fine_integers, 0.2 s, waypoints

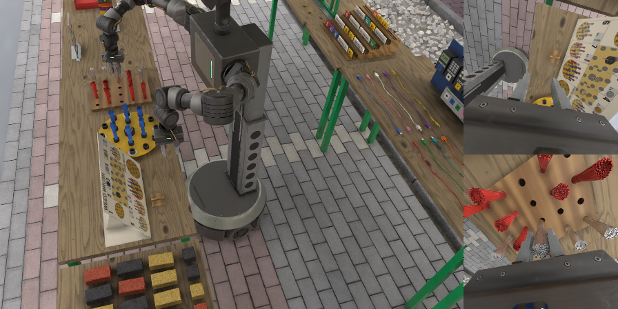R 452 -514 952, 1 0 -100, 91 -42 0, 26. L 420 319 1124, 0 0 -100, 98 -19 0, 42. Base. Camera 703 1362 2343, -31 -58 -75, -90 43 4
45248,-51381,95226,26489,16888,110,2620,41976,31861,112377,-24233,-19946,-10,4184,0,0,0

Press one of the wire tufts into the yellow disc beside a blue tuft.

45789,-47592,99828,26505,16895,48,1271,42005,31939,112349,-24239,-19952,-1,4184,-9,1,0
